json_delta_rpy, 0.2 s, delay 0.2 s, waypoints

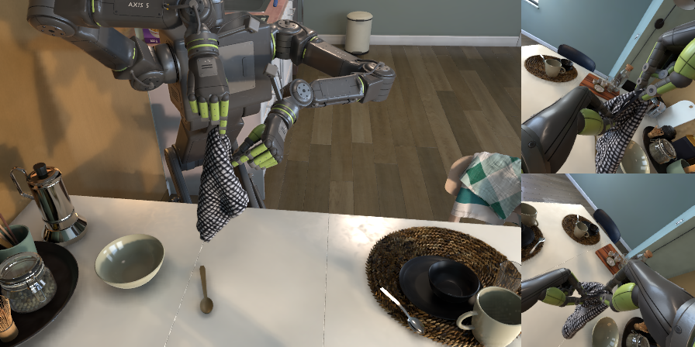R 469 -172 401, 1 -1 -100, 96 -27 1, 0, tips 16 38 125, 16 55 126, 6 45 63, -10 43 56, -22 42 51. L 469 -148 313, -12 -90 -42, -99 13 0, 0, tips 14 -41 125, 16 -55 127, 6 -44 66, -10 -40 59, -21 -39 54. Camera 1182 -425 814, -74 35 -58, 45 89 -4

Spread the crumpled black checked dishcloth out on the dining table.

{"right": {"position": {"x": -0.1, "y": -0.1, "z": 0.0}, "rotation": {"roll": -0.1, "pitch": -0.1, "yaw": 0.5}, "thumb": {"thumb_x": 4.2, "thumb_y": 38.8, "thumb_z": -20.6}, "index": {"index_x": 8.8, "index_y": -39.6, "index_z": -23.7}, "middle": {"middle_x": 0.0, "middle_y": -0.3, "middle_z": 0.5}, "ring": {"ring_x": 0.7, "ring_y": -0.3, "ring_z": 0.1}, "little": {"little_x": 0.4, "little_y": 0.0, "little_z": 0.0}}, "left": {"position": {"x": 0.0, "y": 11.0, "z": 10.0}, "rotation": {"roll": 0.0, "pitch": -0.2, "yaw": 0.2}, "thumb": {"thumb_x": 6.0, "thumb_y": -39.4, "thumb_z": -22.3}, "index": {"index_x": 8.6, "index_y": 40.8, "index_z": -24.7}, "middle": {"middle_x": 0.0, "middle_y": -1.0, "middle_z": -3.9}, "ring": {"ring_x": 0.0, "ring_y": -1.1, "ring_z": -2.2}, "little": {"little_x": 0.1, "little_y": -1.0, "little_z": -1.3}}}
